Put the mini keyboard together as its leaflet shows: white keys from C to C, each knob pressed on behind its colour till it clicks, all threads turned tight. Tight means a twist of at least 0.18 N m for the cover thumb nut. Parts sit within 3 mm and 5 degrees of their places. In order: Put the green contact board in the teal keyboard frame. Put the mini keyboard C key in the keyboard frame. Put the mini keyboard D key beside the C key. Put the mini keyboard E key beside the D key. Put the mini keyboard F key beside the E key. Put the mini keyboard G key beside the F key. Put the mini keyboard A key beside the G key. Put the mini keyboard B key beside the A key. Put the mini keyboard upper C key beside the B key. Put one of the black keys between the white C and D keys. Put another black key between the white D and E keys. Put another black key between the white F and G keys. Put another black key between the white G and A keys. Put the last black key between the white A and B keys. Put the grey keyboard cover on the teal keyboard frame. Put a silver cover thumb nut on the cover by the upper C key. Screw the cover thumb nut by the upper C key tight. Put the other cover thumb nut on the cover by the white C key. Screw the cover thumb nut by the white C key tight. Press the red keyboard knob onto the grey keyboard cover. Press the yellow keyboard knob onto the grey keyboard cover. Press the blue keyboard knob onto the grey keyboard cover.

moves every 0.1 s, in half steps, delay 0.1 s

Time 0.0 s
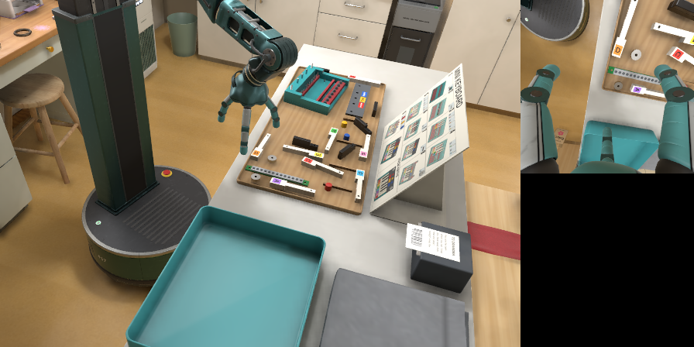C541 R503663482500600500583500444148t500416653i573542653m427542653e473581514

hold
R493514503500496500500t500506500i495497500m505497500
R480538511500490500500t500512500i490494500m510494500
R470554514500468500500t500511500i490494500m510494500
R465558510500440500500t500509500i491495500m509495500
R480544511500420500500t500506500i491495500m509495500
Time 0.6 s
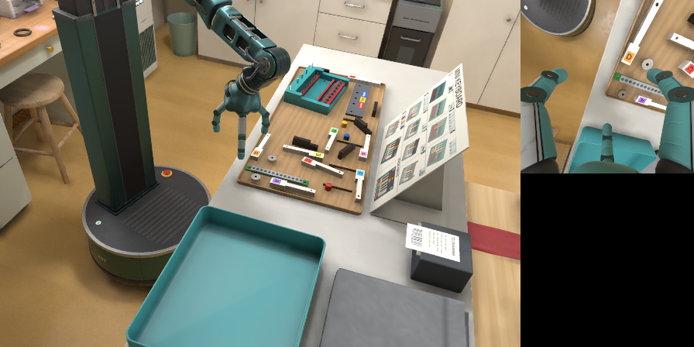C541 R497673484500600501594500466125t500429653i561535653m439535653e470588518

R504520512499412498500t500505500i491495500m509495500
R520504512497408500500t500505500i491495500m509495500
R523500515498408501500t500507500i491495500m509495500
R523500515498408501500t500508500i490494500m510494500
R521500514500408500500t500508500i490494500m510494500
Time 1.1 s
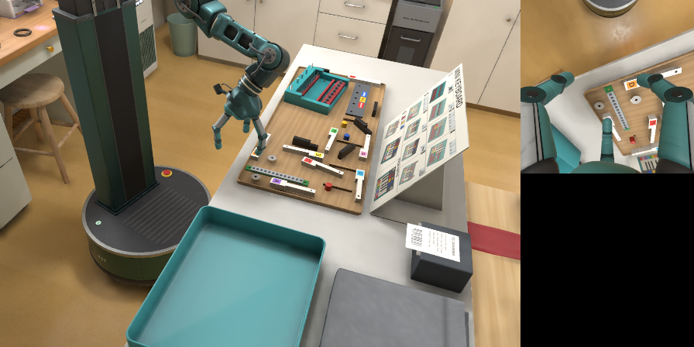C541 R501676487500600500587500550097t500439653i547527653m453527653e464600533

R520500515500412500500t500508500i490494500m510494500
R518500513499420498500t500508500i490494500m510494500
R513500510499434498500t500508500i489494500m511494500
R511500507500450500500t500510500i489494500m511494500
R507500505500470500500t500512500i490494500m511494500
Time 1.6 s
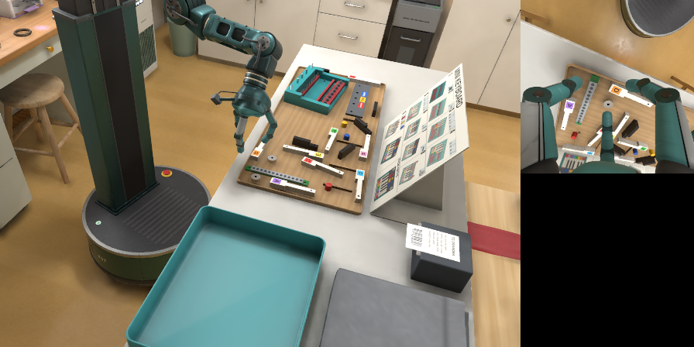C541 R505676490500600500538500592068t500451653i533519653m467519653e457607541

Rt500512500i495497500m505497500
Rt500513499i496498499m504498499
Rt500502499i497498499m503498499
R500500500t500508497i486492495m513492495
Rt500503500i499500500m501500500 B502500500
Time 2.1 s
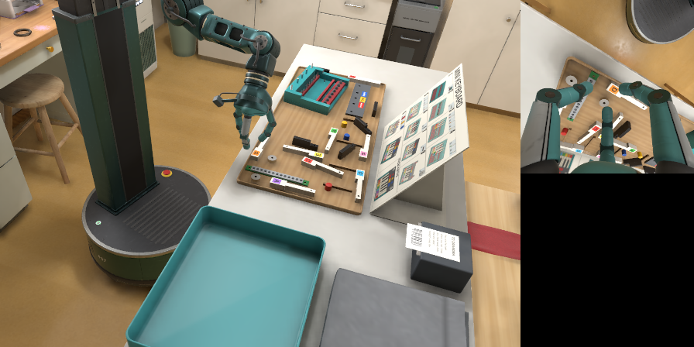C541 R506676491500600500530500595044t500466652i524514652m476514652e456608542

B511500500
Rt500502501 B526500500
Rt500505499i494497498m506497498 B538500500
Rt500511496i484491493m516491493 B542500500
Rt500501500i499499500m501499500 B535500500
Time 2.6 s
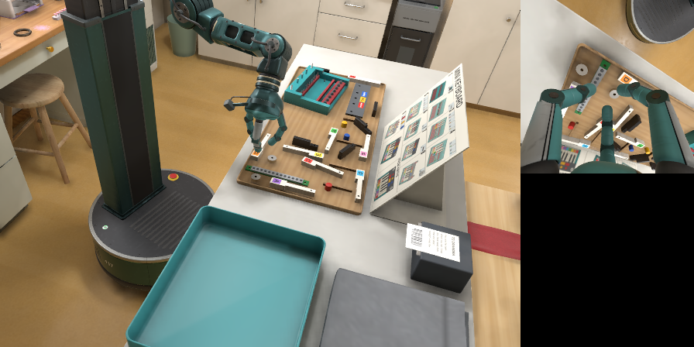C541 R516675484500600500530500595032t500473651i520512651m480511651e464608536

Rt500497502i508504503m492505503 B520500500
hold
hold
Rt500499500
hold
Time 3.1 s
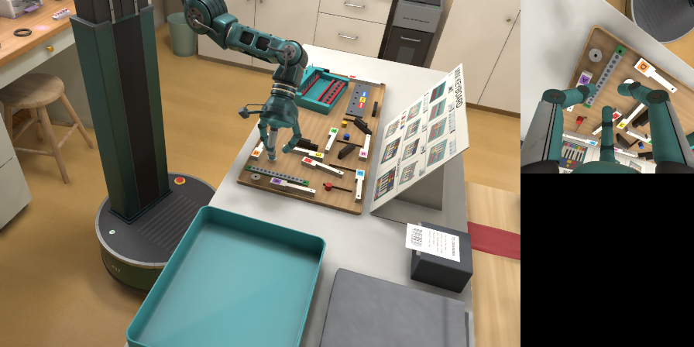C541 R521675480500600500530500595039t500472652i524514652m476514652e472608531

hold
hold
hold
hold
hold
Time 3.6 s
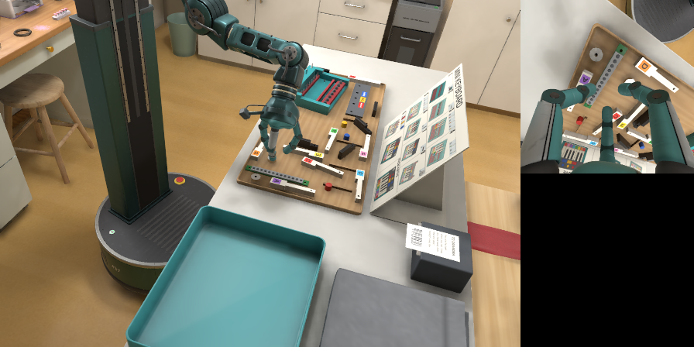C541 R523676479500600500530500595040t500472652i524514653m476514653e472608531

R498502501
R503514500493500503500
R501526502484500505500
R499528506481500505500
R496528508483502504500
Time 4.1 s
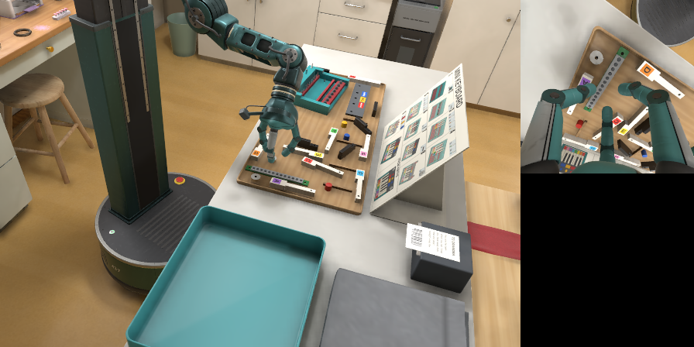C541 R522680480497600491530510595040t500472652i524514653m476514653e473608533

R497534505490500503500
R498540501
R502542499
R503538497
R502528499
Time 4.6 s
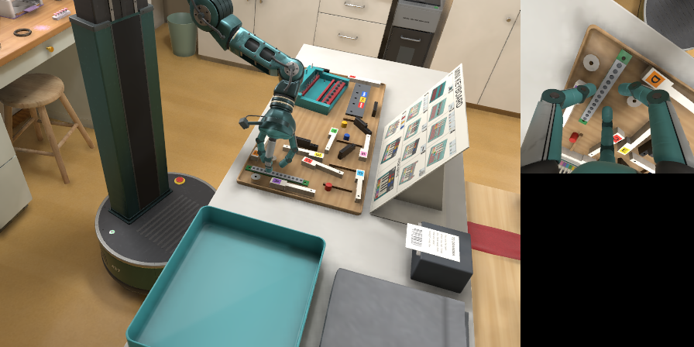C541 R521691480495599486530515594040t500472652i524514653m476514653e477606532

R500518500
hold
hold
hold
R500502500
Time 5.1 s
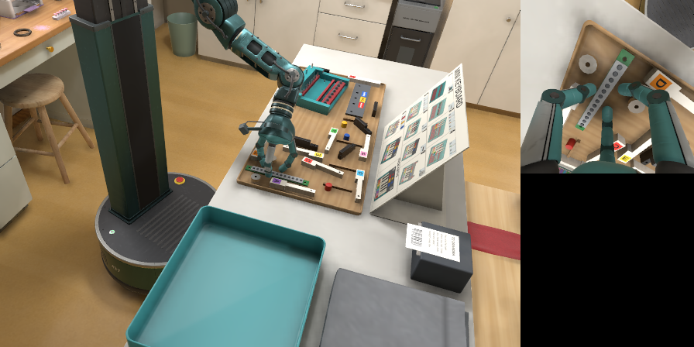C541 R521693480495599486530515594040t500472652i524514652m476514652e479605531

hold
Rt500502500i498499500m502499500
R500500500t500508500i493496500m507496500
R500498500t500511500i490494500m510494500
Rt500512500i489494500m510494500
Rt500502500i497498499m503498499
